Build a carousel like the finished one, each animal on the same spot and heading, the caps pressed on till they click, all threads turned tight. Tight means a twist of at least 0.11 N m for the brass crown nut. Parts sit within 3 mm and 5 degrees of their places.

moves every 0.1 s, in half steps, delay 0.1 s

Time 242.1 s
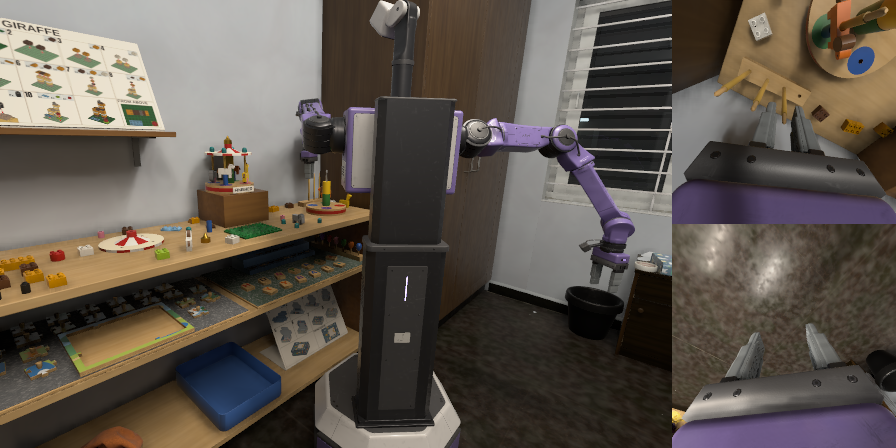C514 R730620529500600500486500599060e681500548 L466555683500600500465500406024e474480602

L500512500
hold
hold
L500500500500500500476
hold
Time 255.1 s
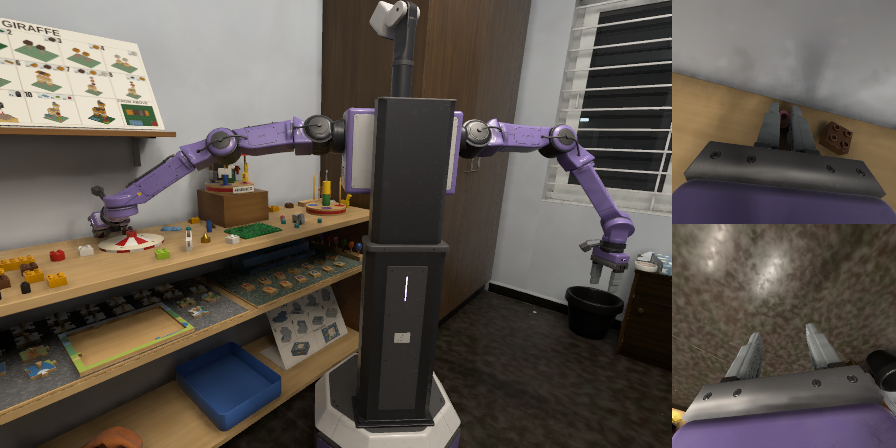C514 R730620529500600500486500599060e681500548 L308582524431553550559500581016e414510523

hold
L500500500e500496488
Le500496486
hold
hold
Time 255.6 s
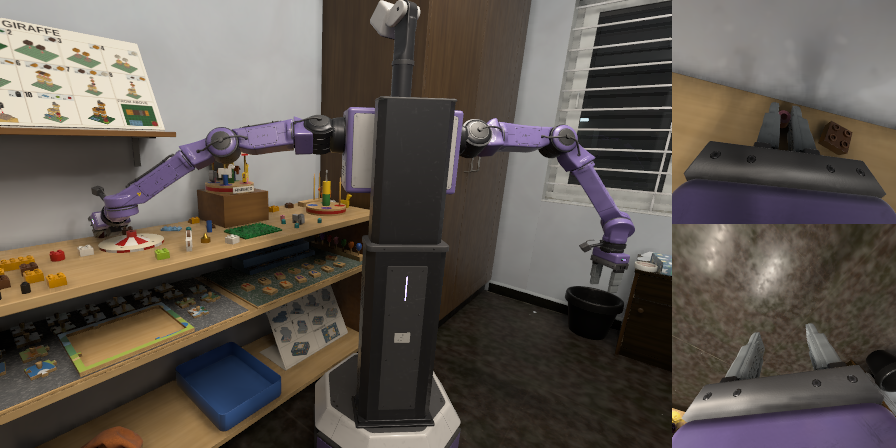C514 R730621529500600500486500599060e681500548 L308582524431553549559500581016e414510521

Le502494486
hold
Le502496475
hold
Le504498473
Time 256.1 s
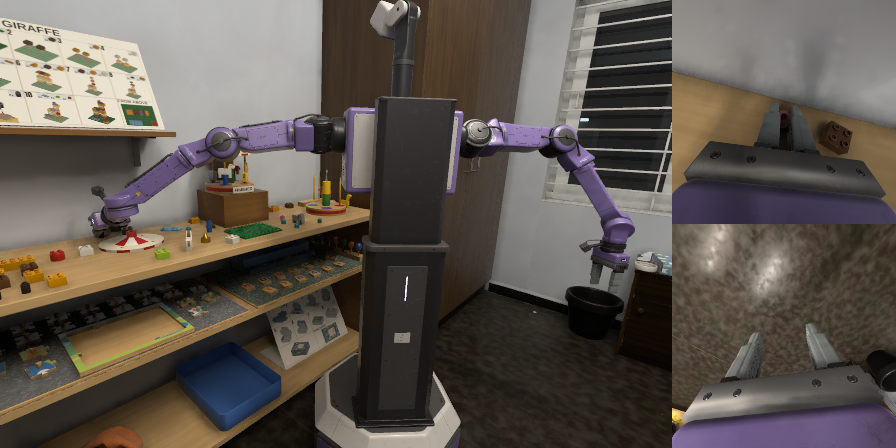C514 R730621529500600500486500599060e681500548 L309582524431553550559500581016e415509519

Le507498469
Le509500464
Le509502466
Le509506468
Le509508470
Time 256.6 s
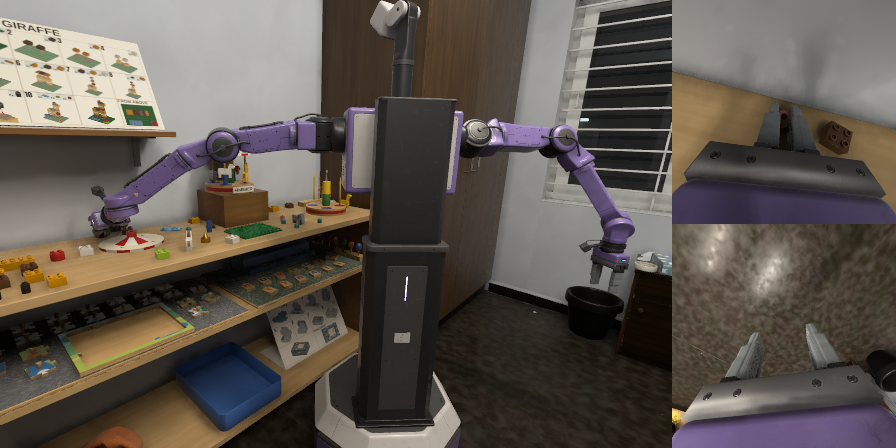C514 R730621529500600500486500599060e681500548 L308582524431553549559500581016e416509512

Le510510472
Le512510474
Le510516474
Le512516476
Le512520476
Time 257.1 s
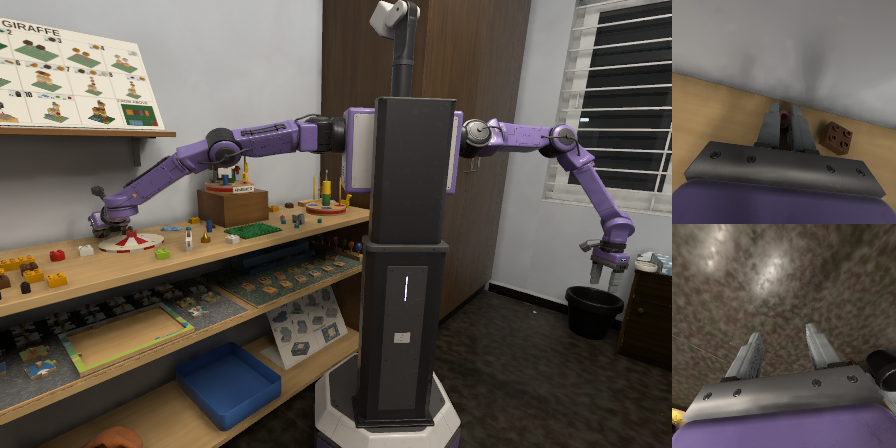C514 R730620529500600500486500599060e681500548 L308582524431553550559500581016e419511506

L504492499500502500500
L512472500500506500500
L537454504498518498500
L578440510493538495500
L622438515491560493500e539408425
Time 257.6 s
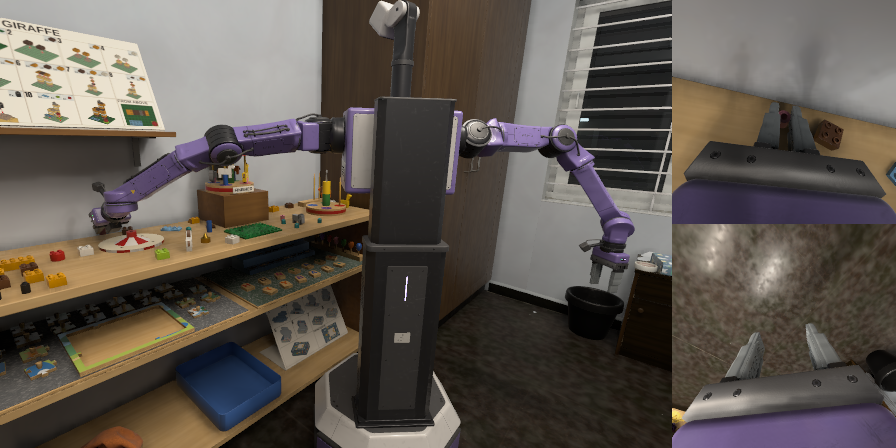C514 R730620529500600500486500599060e681500548 L311578525434554552562500578016e420509501

L657444520489578494500e547410428
L677458521489588494500
L687470519487594496500
L691482519489596496500
L693488518490598498500
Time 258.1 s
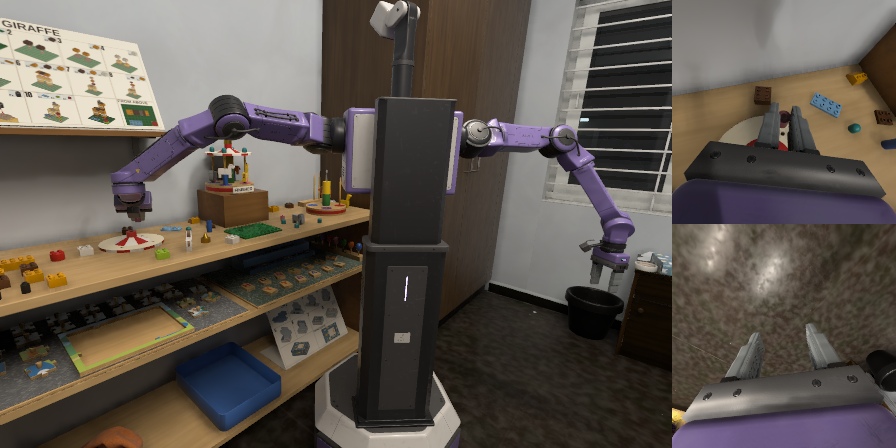C514 R730620529500600500486500599060e681500548 L347568529475562574596504529016e431488486

L693494516491598497500
L693498516492600499500
L693502514494600499500
L693504514494602499500
L691506515496602499500e513462504
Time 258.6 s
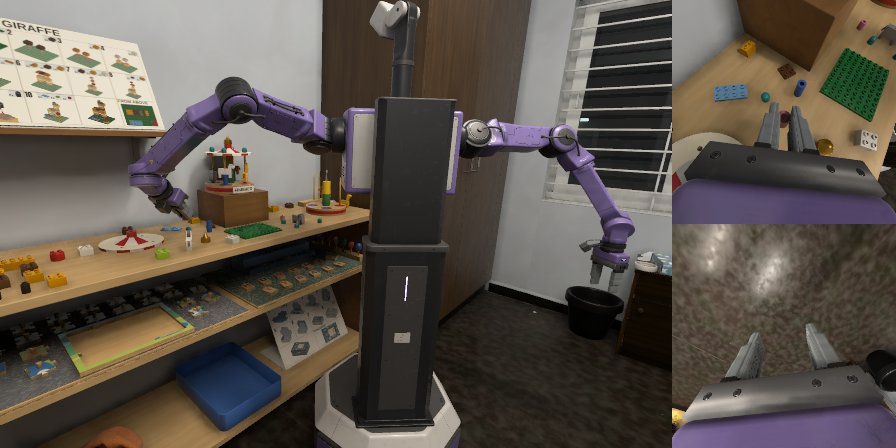C514 R730620529500600500486500599060e681500548 L385567533526567569592504462016e436479484

L689510515496604499500e507466509
L687512515498604498500
L685516516498606498500
L681516518499608496500
L677518521499610496500
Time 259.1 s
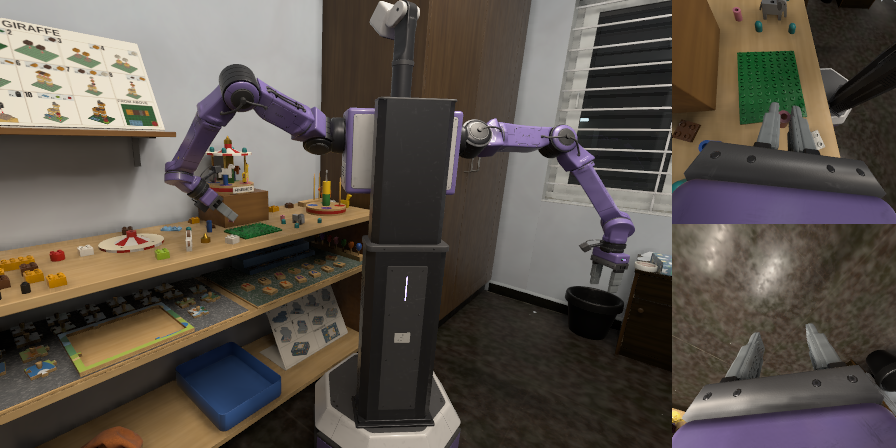C514 R730620529500600500486500599060e681500548 L419569536562569538550503414016e437473486

L672518524499612494500e459500549
L668520524497614492500e445518559
L662520529495616493500e429544574
L653518535495618493500e415568602
L642516542495620493500e408596636
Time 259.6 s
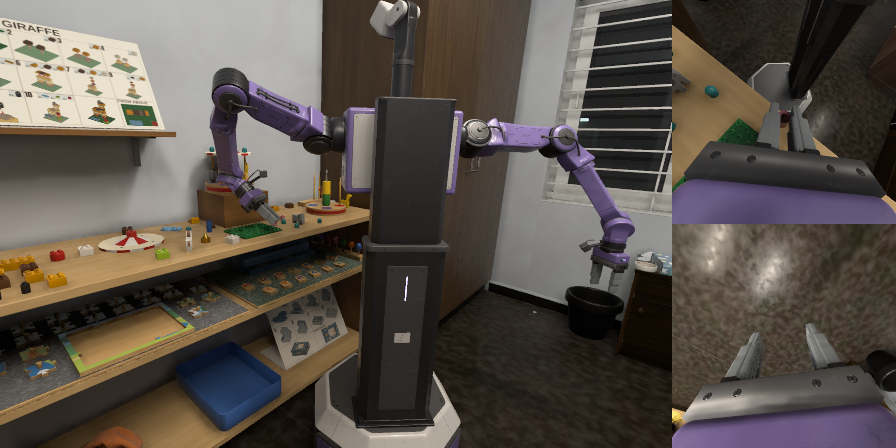C514 R730620529500600500486500599060e681500548 L456574543571566473465499406016e425476500

L631514548493620493500e413630668
L622512556491618495500
L611508564489618496500
L601502573490618498500
L590498583490618500500
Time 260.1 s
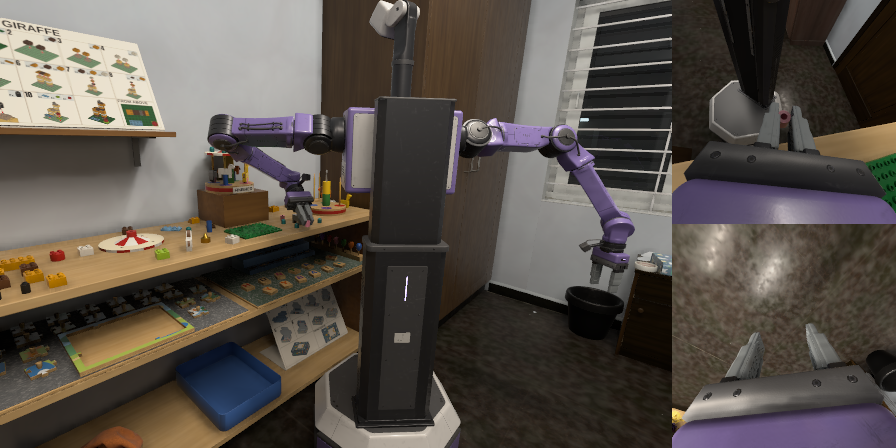C514 R730620529500600500486500599060e681500548 L480576554528559424407497464016e413509540

L579492593492620501500
L571486602492622501500e651538754
L562478610492622503500e678456743
L551470618493622507500e700394714
L540460625495622509500e710362665
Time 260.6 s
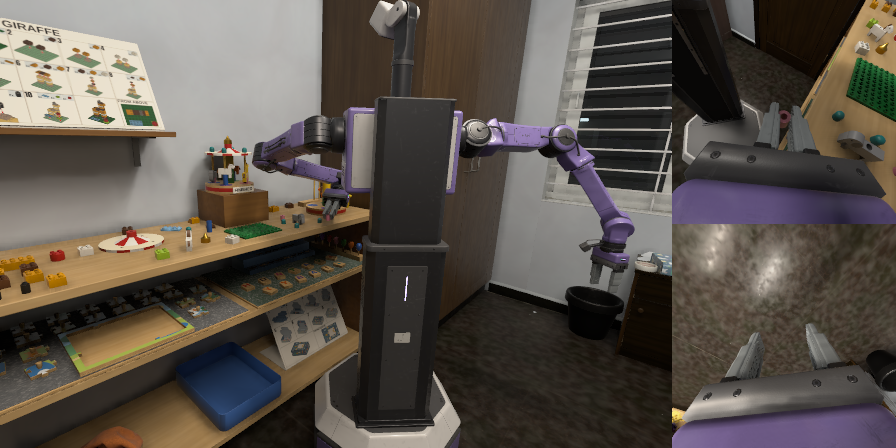C514 R730620529500600500486500599060e681500548 L495573574459553426412497547016e442516590

L531452635497620509500e708350611
L526442642497620509500e688352564
L523434646499620506500e656364526
L522424650499622504500e609382501
L518418655498622502500e553406488
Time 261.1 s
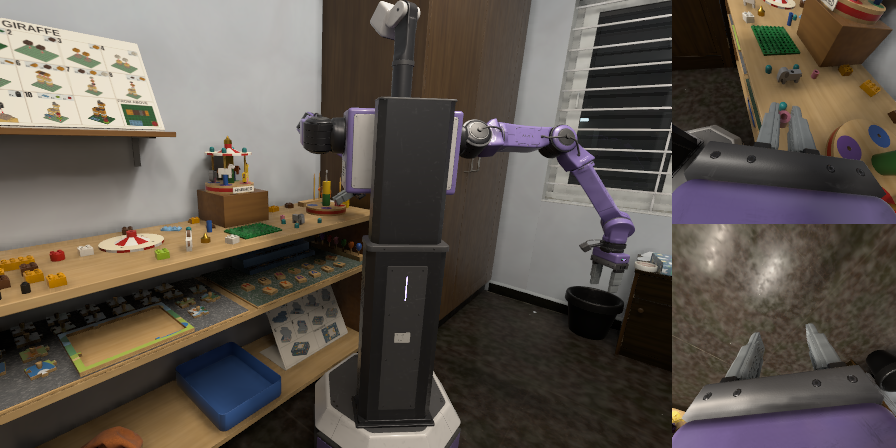C514 R730621529500600500486500599060e681500548 L500561603415549482477496597016e478487605

L517412657498622500500e493432483
L515408658496622499500e428464481
L514412652495618497500e380512480
L512424638493610497500e349570477
L508442618495596497500e343618470
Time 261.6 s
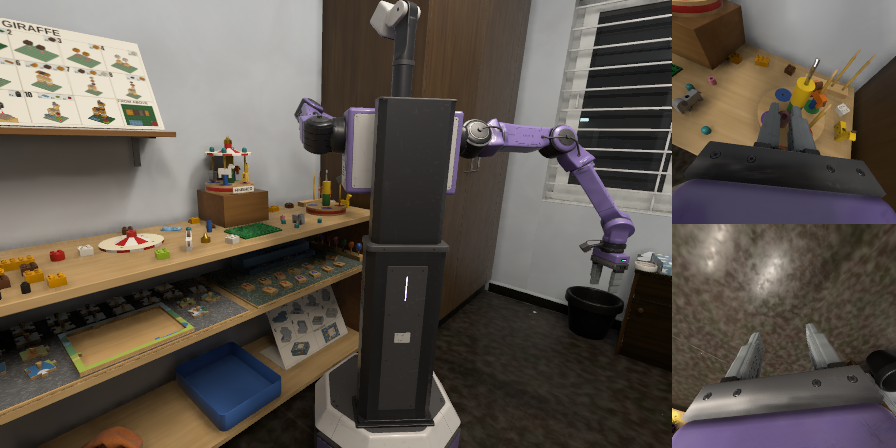C514 R730621529500600500486500599060e681500548 L503544634429551549556500583016e465482601

L500468593497576496500e369630464
L495488570500554498500e403606465
L492500542500532500500
L497502521
L499500508502506498500
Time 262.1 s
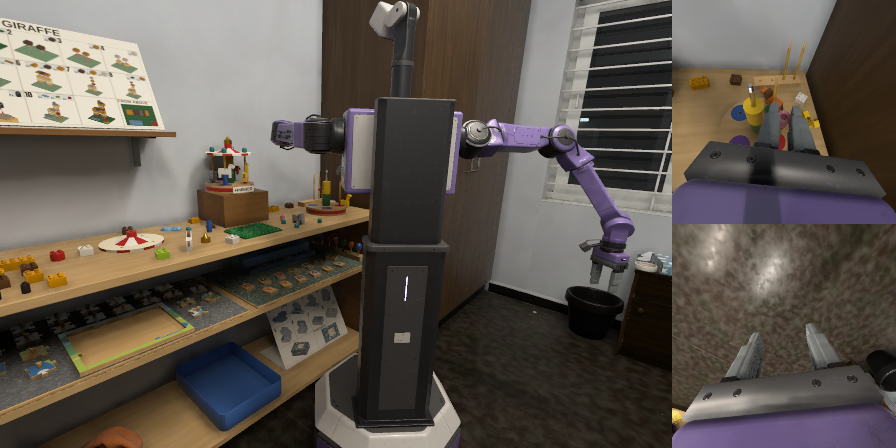C514 R730620529500600500486500599060e681500549 L503541648452553570583501556016e447500596

hold
L498500500
hold
hold
hold
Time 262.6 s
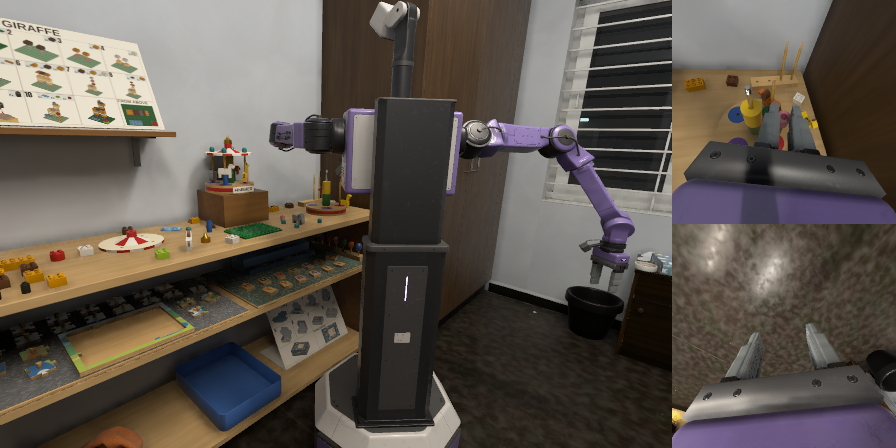C514 R730620529500600500486500599060e681500549 L503541648453553571583500555016e447501595

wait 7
L500504500
L500508498
L500512498
L500514498
L500514500
L500514500
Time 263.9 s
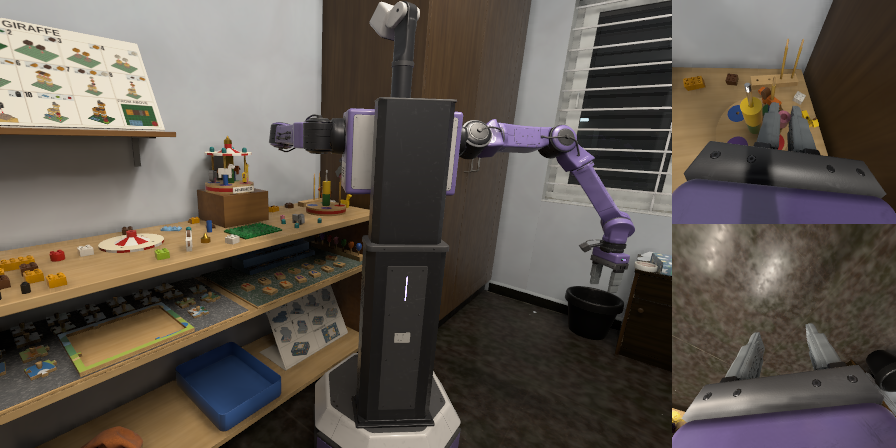C514 R730620529500600500486500599060e681500549 L503542648453553571583500555016e447502595

L500510500
hold
hold
hold
L500518500
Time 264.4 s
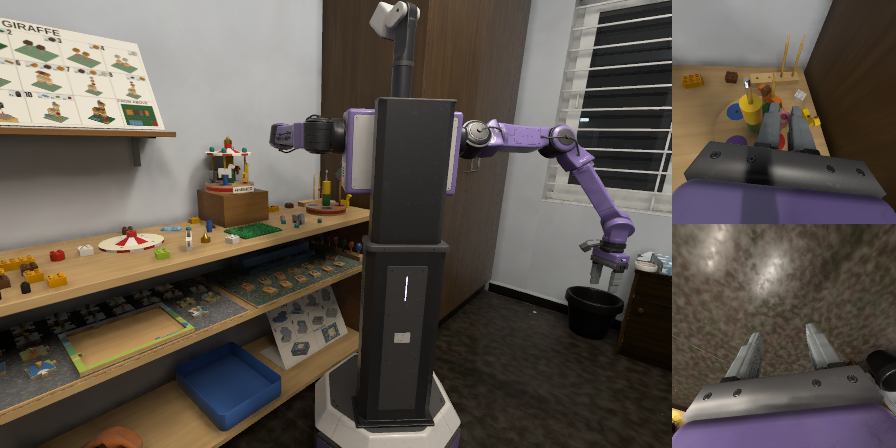C514 R730620529500600500486500599060e681500549 L503544648453553571583500555016e447502595

L500540500e502526500
L500568500e504540499
L498588500e506546499
L498602500e510544500
L500604498e512546500
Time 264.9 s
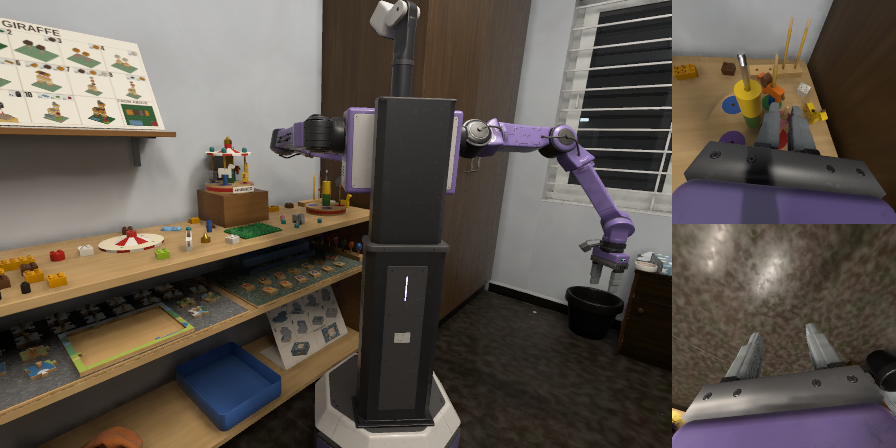C514 R730620529500600500486500599060e681500548 L503557648453553571583500556016e448509596

L500596498e514542500
L500582498e514536500
L500562498e512526500
L502544500e508518501
L500526500
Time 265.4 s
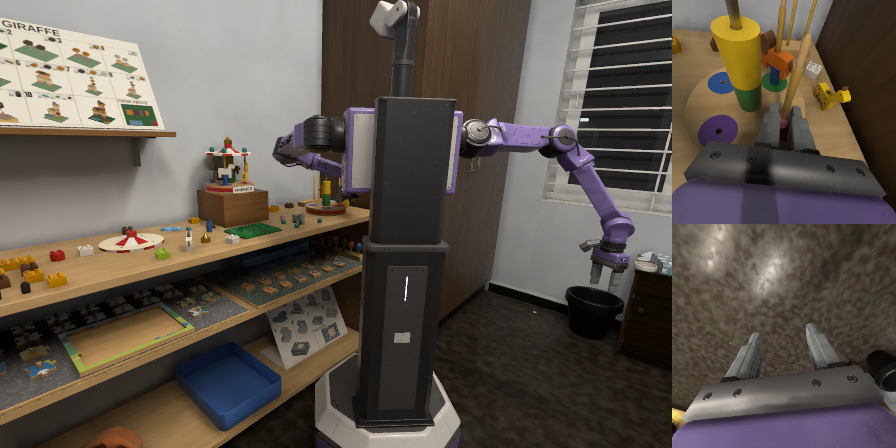C514 R730620529500600500486500599060e681500548 L503573648453553571583500555016e451516596

L500512500498500500513
hold
hold
hold
hold
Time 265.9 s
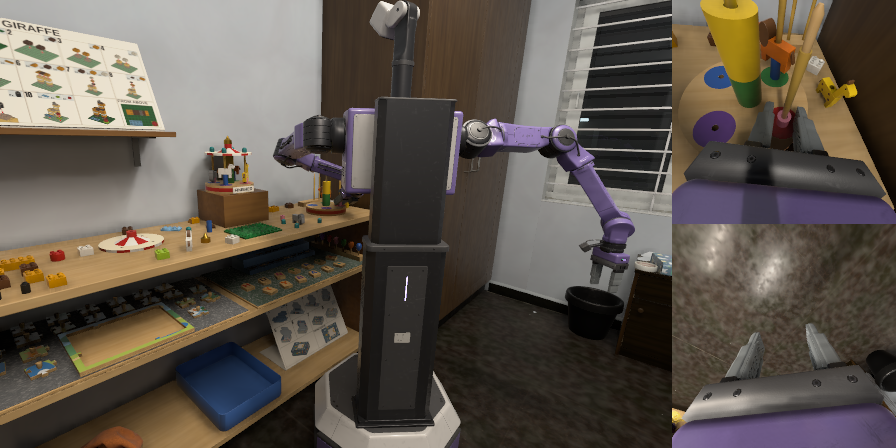C514 R730620529500600500486500599060e681500548 L503575648453553570583501555029e451517596

hold
L500478500
L500452500
L500414500e481468497
L500384500e479454497
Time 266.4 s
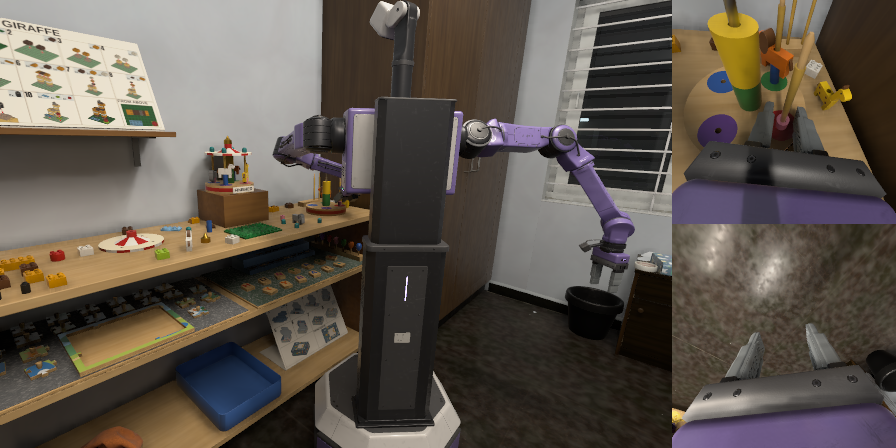C514 R730620529500600500486500599060e681500548 L503570648453553570583501555029e451515596

L500360500e479444497
L498346500498498498500
Re500500502 L496356503486482488500e501394506
L496378503470464476500e519366507
L499424504457442460500e534378509
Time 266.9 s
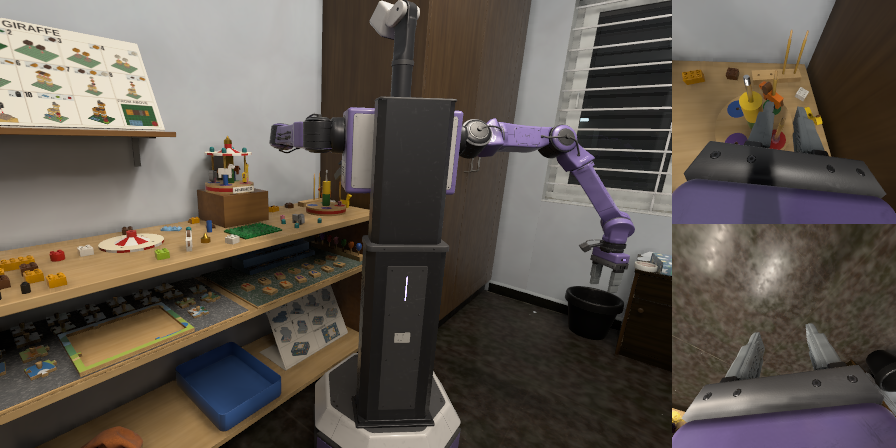C514 R730620529500600500486500599060e681500549 L502540649451560563579500561029e448497596

L505468503451428447500e536418509
L507502505454416436500
L509514509461410433503
L510518515471404434500e511498504
L511518520482400438500e503510504
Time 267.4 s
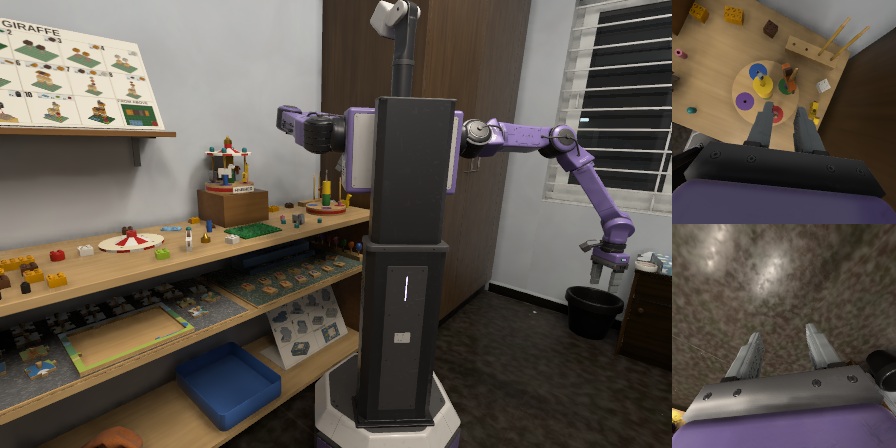C514 R730620529500600500486500599060e681500549 L504538650462591514532499595032e454486597

L512518524493394444500e494512499
L511518529500390451500e490510498
L509520533506388463500e489508496
L506522538510386472500e494508499
L504526540510384484500e504500501
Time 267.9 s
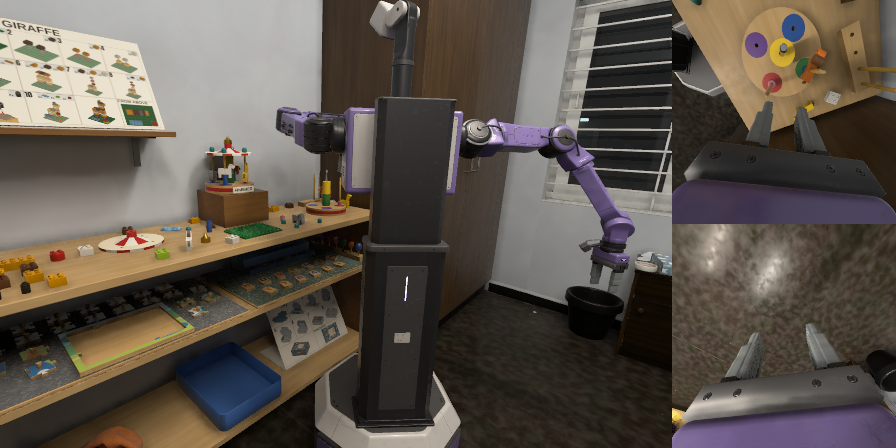C514 R730620529500600500486500599060e681500549 L506542656492600496456500590032e453488597

L502530540507382493500e515496506
L502530538502380498500e528492512
L502532536498380500500e537494516
L502530536492380503500e545498517
L501530534486382502500e552506520
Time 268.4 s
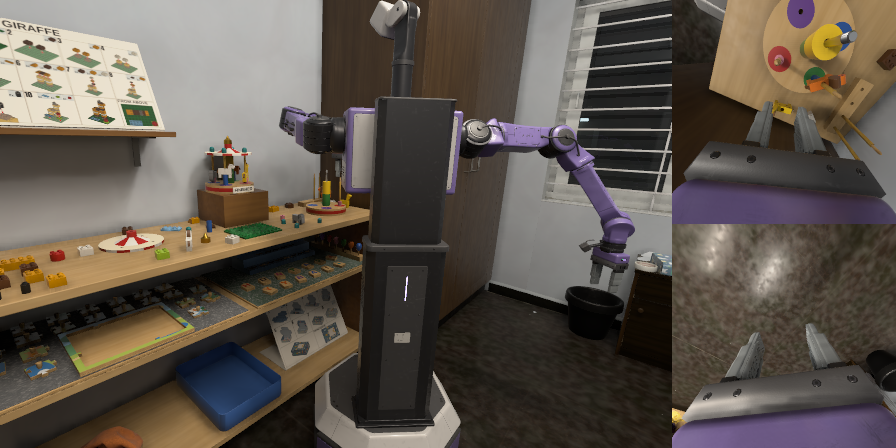C514 R730620529500600500486500599060e681501549 L506548664498600493404500527032e458487600

L501530534482382501500e556512522
L503530534479382497500e554520520
L506530536479382493500e547528517
L508534535480384491500e536534513
L508550535484392488500
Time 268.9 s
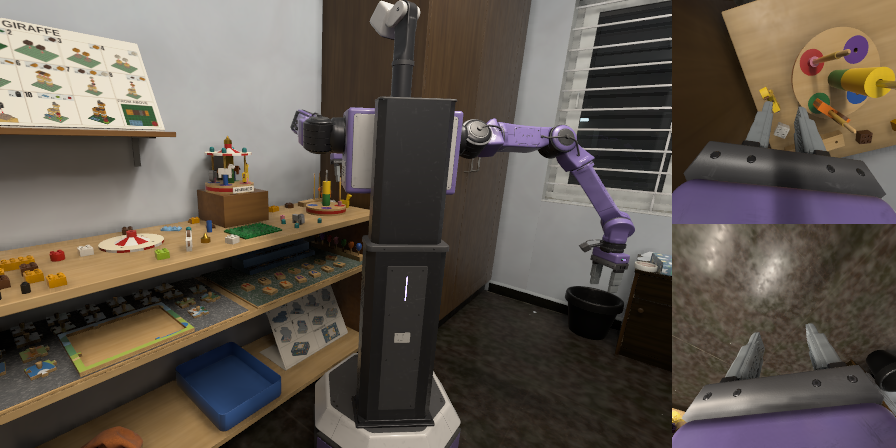C514 R730620529500600500486500599060e681500549 L507555671512598482415500447032e469491604

L507566531488406490500
L504574524493434491500
L502568514497462494500
L501546506
L500524502
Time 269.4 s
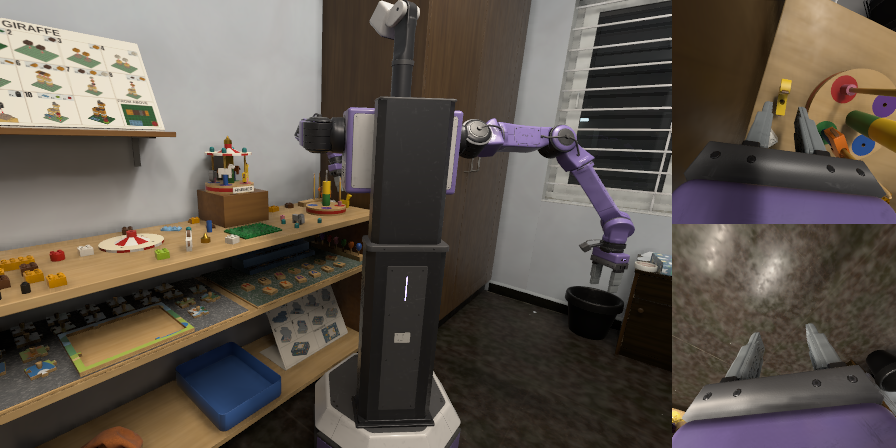C514 R730620529500600500486500599060e681500549 L508567675525596484447500415032e471499605

hold
hold
hold
L500514500
L500528500500502500500
L500546500
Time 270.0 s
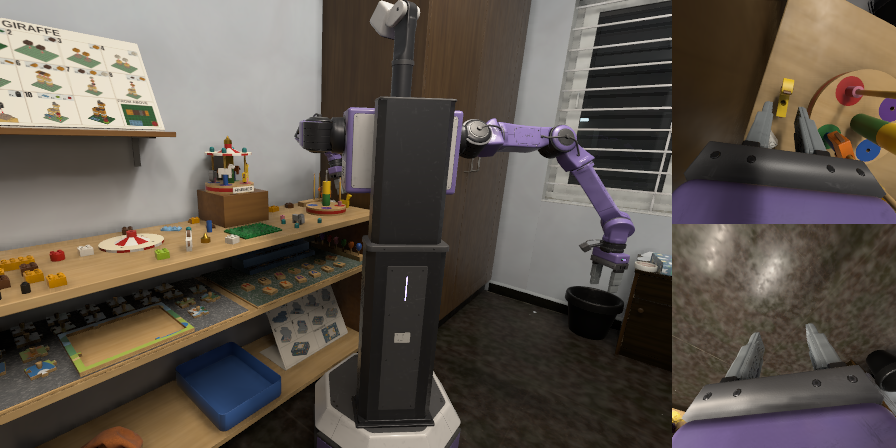C514 R730620529500600500486500599060e681500549 L508570675525596485448500415032e472500605

L500554500
L500554500
L502544500
L500528500
hold
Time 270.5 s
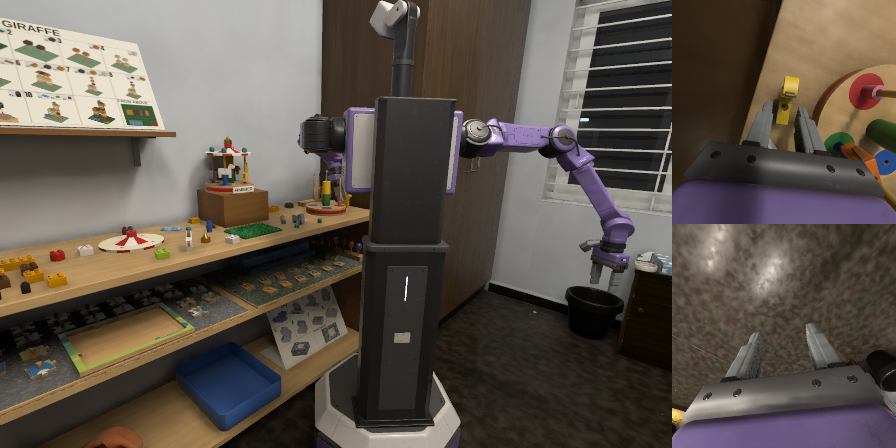C514 R730620529500600500486500599060e681500549 L508579676525596484447500415032e475506605

hold
L500502500
hold
hold
L500500500500500500467
hold
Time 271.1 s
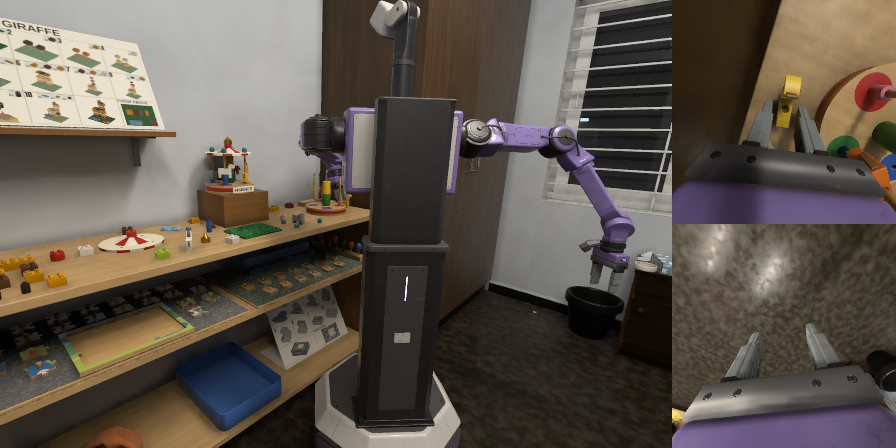C514 R730620529500600500486500599060e681500549 L508581676525596485447500415031e475506605

hold
hold
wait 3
Le504492501
Le510482502
Le517478505
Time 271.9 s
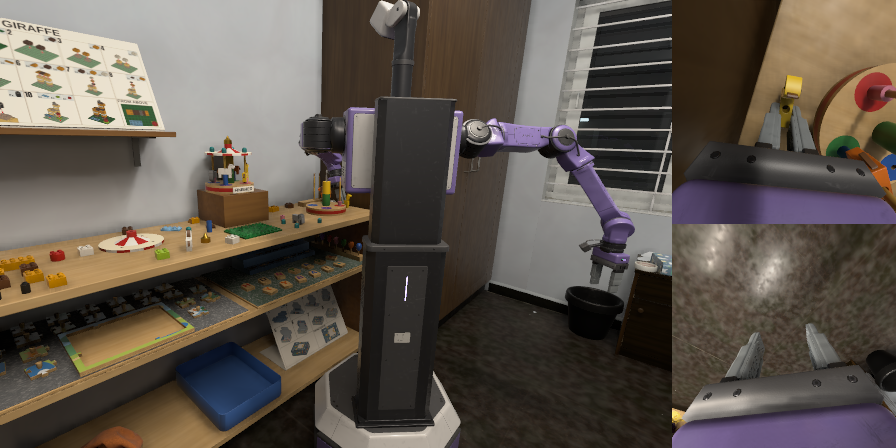C514 R730620529500600500486500599060e681500549 L508581676525596485447500415015e476505605

Le521474505
hold
Re501500504 Le523480503
Re501498496 Le527482502
Le531482501
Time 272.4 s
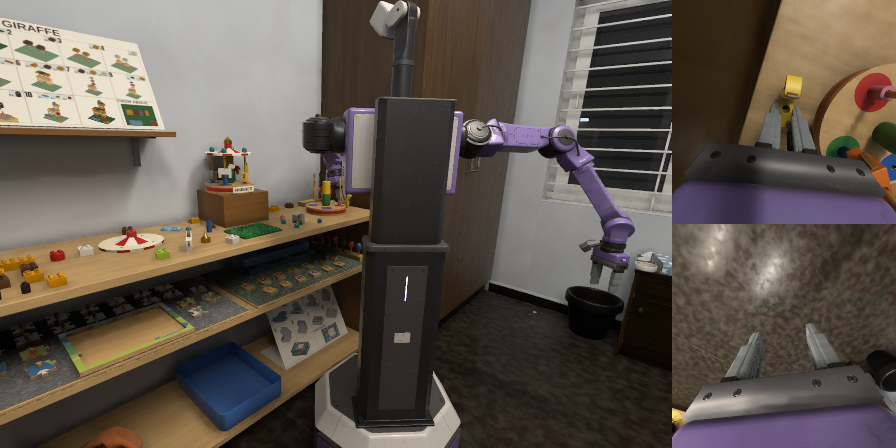C514 R730620529500600500486500599060e680501549 L508581676525596485447500415015e480501606

Le523488503
Re500500500 Le520488501
hold
hold
hold
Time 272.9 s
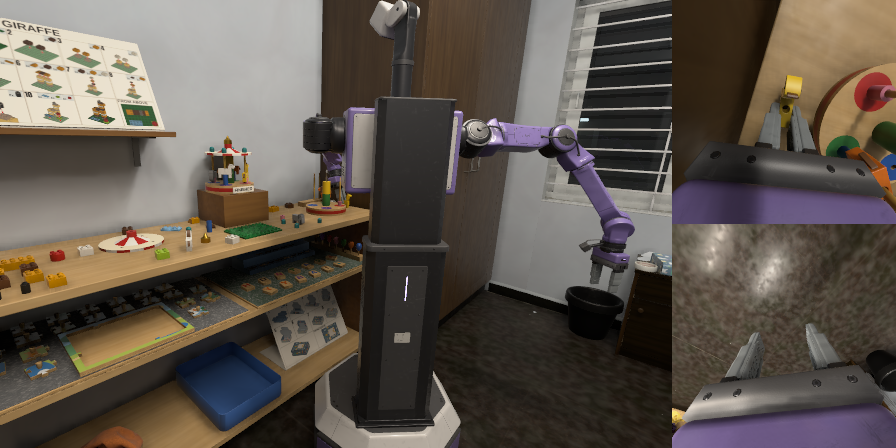C514 R730620529500600500486500599060e681500548 L508581676525596485447500415015e482499606

hold
L498496500
L496474501500506502500
L490448502502518502500
L476412504507544503500
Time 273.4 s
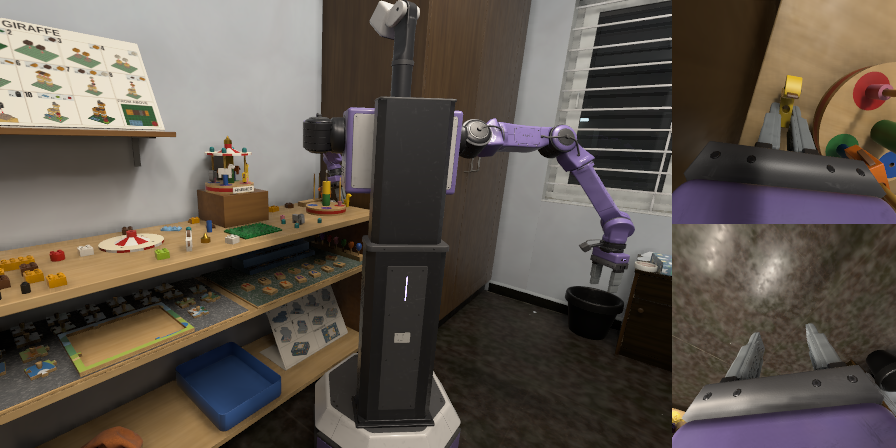C514 R730620529500600500486500599060e681500548 L508578676524596484444500417015e482497606

L462386504511572504500
L454368501515596506500
L451364498515612506500
L452364493513618504500
L456368489513620504500
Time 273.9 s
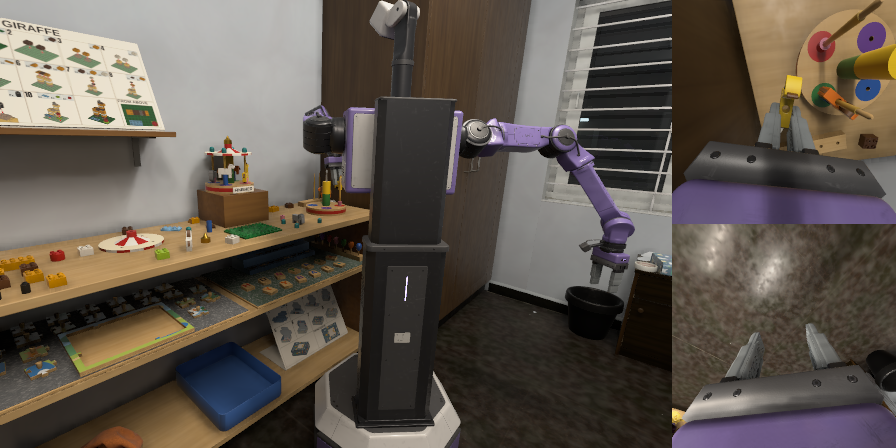C514 R730620529500600500486500599060e681500548 L499553676510598483406504466015e480483604

L461372484510620502500
L466378477509622503500e466422465
L471386468507622503500e457424460
L478394463507622505500
L487404455507620505500
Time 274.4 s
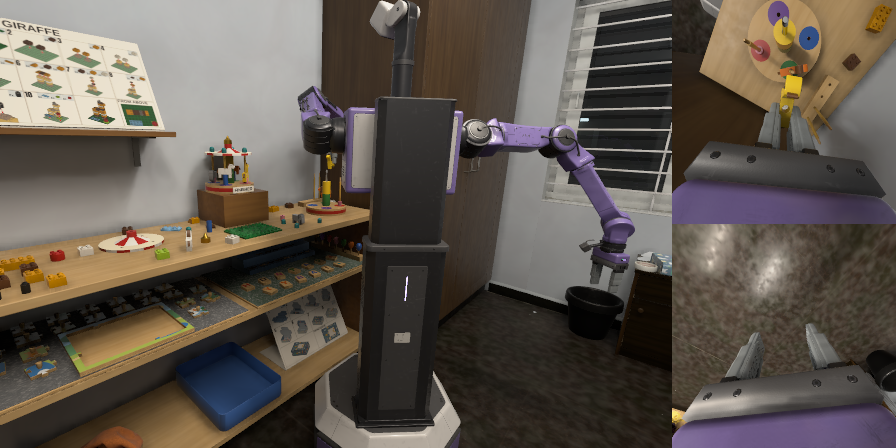C514 R730620529500600500486500599060e681500548 L493528671495599488413501549015e473466597

L496414448507620507500
L505430439508620511500e437440437
L513446431510620513500e429452436
L525468425510620515500e424468439
L533486424513620516500e422482443
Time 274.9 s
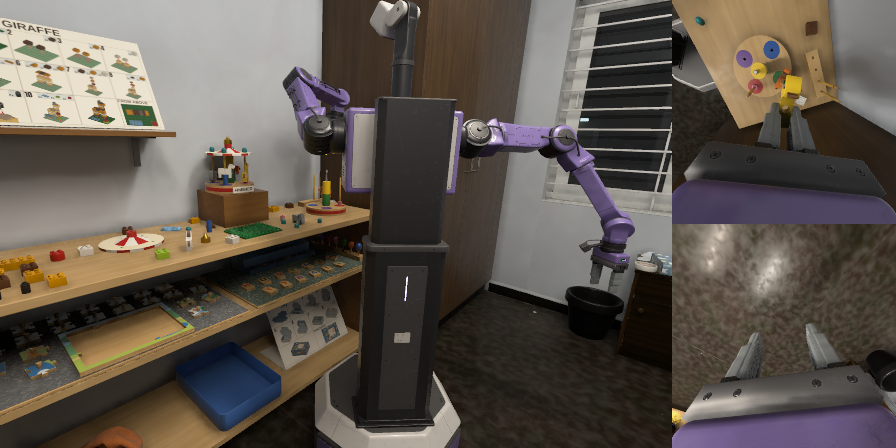C514 R730620529500600500486500599060e681500548 L494514659484599505480492598015e460454584

L541510425513620516500e424502455
L543530428512618514500e426520467
L543550439508618513500e430538483
L539562449504620514500e436552494
L531572465500620514500e444564507
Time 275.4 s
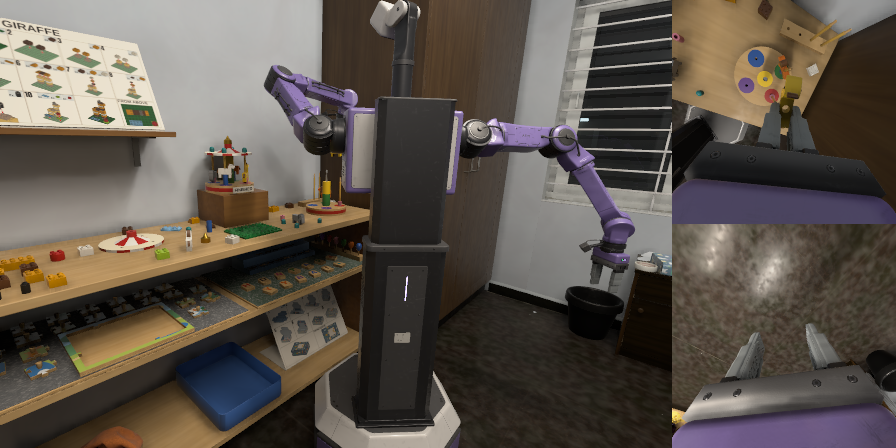C514 R730620529500600500486500599060e681500548 L502520645487596526561487578015e445458578

L523576480499618516500e451570512
L512578496495614519500e460572518
L501580506495604519500e471570519
L495576509496576515500e480558517
L495568507497546509500e488544514
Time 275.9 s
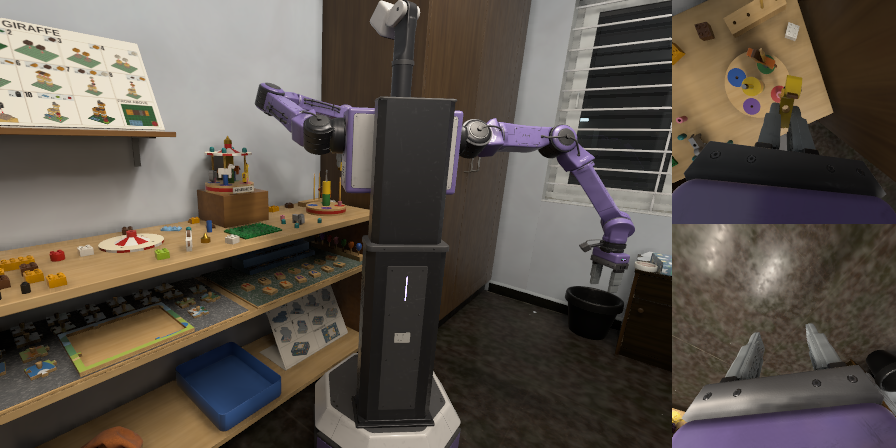C514 R730620529500600500486500599060e681500548 L505536644497596529599499515015e438472581

L498546502
hold
hold
hold
hold
hold
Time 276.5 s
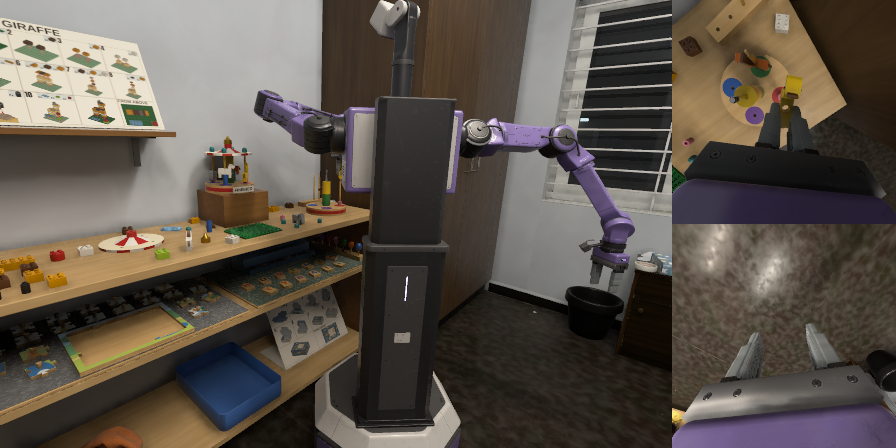C514 R730620529500600500486500599060e681500548 L504542644498596529600500506015e437475582

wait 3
L498502500
L498506500
L498510500
L498512500
L500512500
L500512500
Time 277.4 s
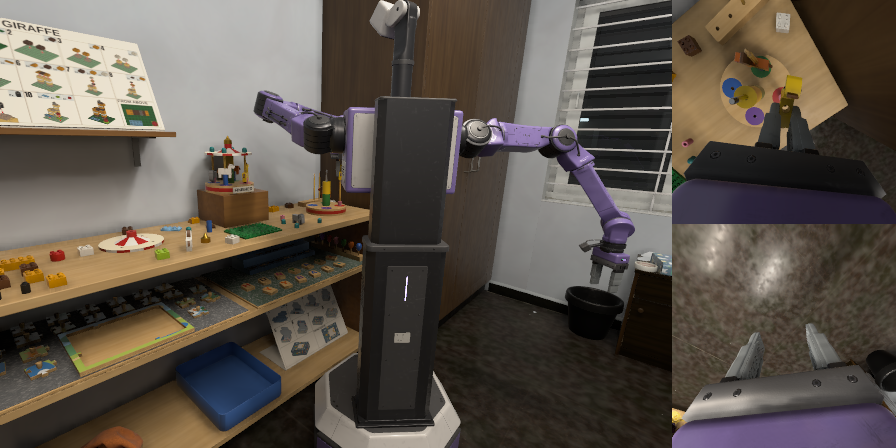C514 R730620529500600500486500599060e681500548 L504544644498596529600500506015e437476582

L500512500
L500512500
L500510500
hold
hold
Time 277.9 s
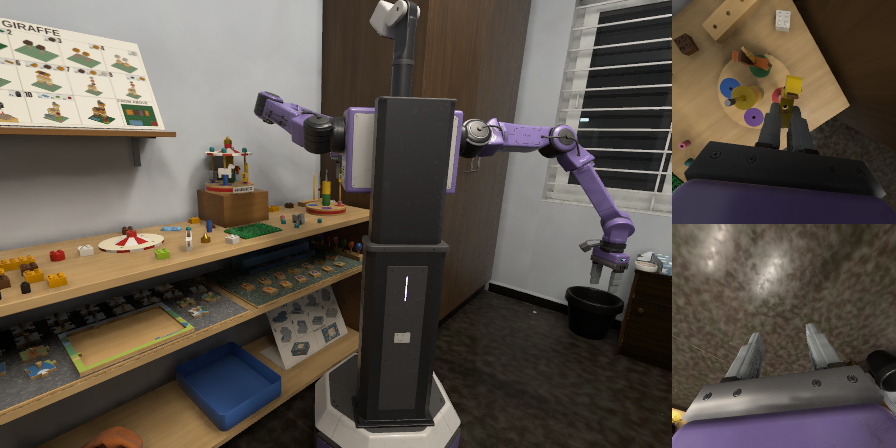C514 R730620529500600500486500599060e681500548 L504546644498596529600500506015e437476583

hold
hold
L500522500
L500546500
L498580500e502534516
L498598500e505542519
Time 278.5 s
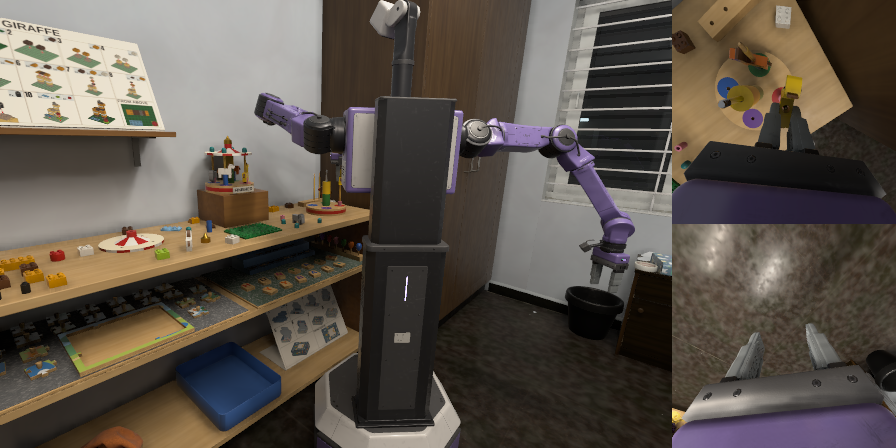C514 R730620529500600500486500599060e681500548 L504552645498596529600501506015e437479584

L500604500e505548521
L500596500e507542519
L500574498e506536515
L500554498e506526511
L500530498e503514506
